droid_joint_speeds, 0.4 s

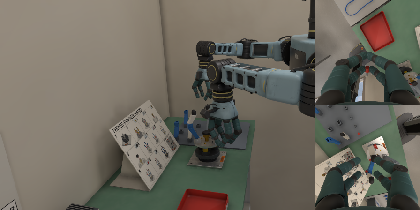R joints 84 57 -76 113 86 -97 -90, 457 -226 303, 8 -1 -100, -80 59 -7, 29, tips 19 -22 131, 19 23 131, -19 22 131, -19 -22 131. L joints 100 71 -95 127 -85 91 14, 381 250 291, 0 -1 -100, 75 -66 1, 0, tips 19 3 130, 19 -7 131, -19 -11 131, -19 11 131. Torso joints 846. Base. Camera 396 1074 674, 21 -93 -29, -98 -19 -10

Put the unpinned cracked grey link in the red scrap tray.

[-0.03, -0.32, -0.07, 0.12, 0.01, -0.02, -1.38, 0.74, 0.000, 0.000, 0.000, 0.000, 0.000, 0.000, 0.000, 0.000, 0.000, 0.000, 0.000, 0.000, 0.00, 0.00, 0.00, 0.00, 0.00, 0.00, 0.00, 1.00, 0.000, 0.000, 0.000, 0.000, 0.000, 0.000, 0.000, 0.000, 0.000, 0.000, 0.000, 0.000, -0.001, 0.000, 0.000, 0.000]
